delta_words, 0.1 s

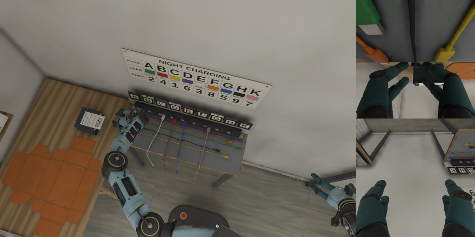R 552 997 93, 16 82 55, -96 0 28, 112, tips 19 -66 131, 19 66 131, -19 66 131, -19 -66 131. L -327 1360 475, -64 74 22, -33 0 -94, 27, tips 18 21 131, 19 -22 131, -19 -22 131, -19 21 131. Base. Camera 2227, 0 94 33, 100 0 0

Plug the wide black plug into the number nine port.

R right 0t500500500i500500500m500500500r500500500 L close 5t500495500i500505500m500505500r500495500 B500500500
